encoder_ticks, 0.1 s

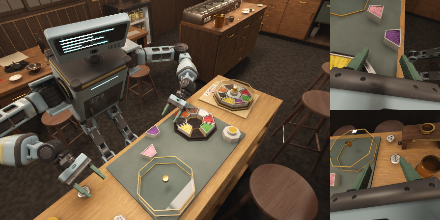R joints 142 79 -119 125 -126 40 49, 554 -335 169, 79 22 -58, 27 -96 -1, 68. L joints 111 65 -96 111 -49 47 -65, 464 174 91, 1 -80 -61, -100 -1 0, 76. Torso joints 402. Base. Camera 990 -374 855, -52 51 -68, 72 69 -4
3667,2947,699,3468,609,2498,2607,68,3311,2782,957,3307,1487,2584,1304,76,402,0,0,2048

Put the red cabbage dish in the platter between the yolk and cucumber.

3669,2947,700,3468,611,2499,2606,68,3329,2721,923,3355,1433,2495,1399,76,401,0,0,2048
